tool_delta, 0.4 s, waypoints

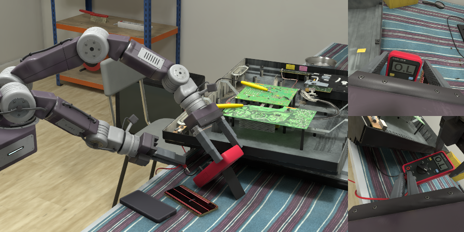R 29 798 1545, 90 40 16, 42 -75 -52, 9. L 163 734 1483, 58 67 -46, -62 0 -78, 92. Camera 866, 1 39 92, 100 -1 0

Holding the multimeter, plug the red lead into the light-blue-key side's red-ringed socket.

R501500499500500500492 L501500513500501500500
